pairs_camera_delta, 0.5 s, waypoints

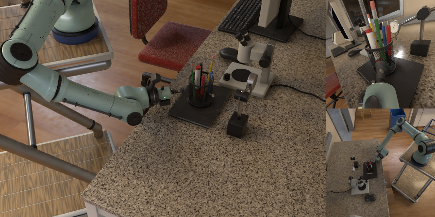R 72 -63 1374, 96 -19 22, 29 64 -71, 40. Camera 954, -1 -74 -67

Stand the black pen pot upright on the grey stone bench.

position x=+18 y=-1 z=+6 rotation rx=+0.3 ry=+0.5 rz=-0.6
